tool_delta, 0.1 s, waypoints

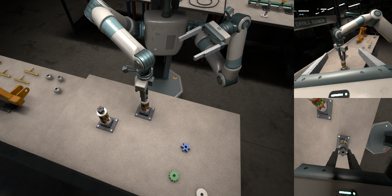R -10 687 475, 0 100 1, 30 -1 95, 36. L 192 452 584, -90 26 -36, -37 -1 93, 128. Base. Camera 872, 0 83 56, 100 0 0

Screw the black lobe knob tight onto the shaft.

R500500500501500509513 L500500500 B499500500
